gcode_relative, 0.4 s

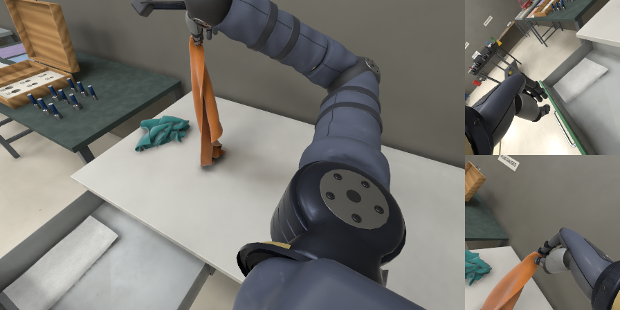R 476 -521 1257, 37 -40 -84, 55 -63 55, 0, tips 19 37 124, 22 51 126, 8 48 125, -13 47 122, -28 49 109. L 532 122 962, 9 -1 -100, -99 13 -9, 13, tips 15 -33 124, 21 -60 125, 4 -61 125, -12 -61 122, -28 -63 109. Base. Head -58 44. Camera 94 -70 1422, 38 -61 -70, -85 -53 0

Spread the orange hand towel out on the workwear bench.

T1 G91 G1 X10.2 Y60.2 Z36.6 A-3.1 B-2.6 C9.4 S0.0
T2 G91 G1 X0.0 Y0.0 Z0.0 A0.0 B0.0 C0.0 S13.0
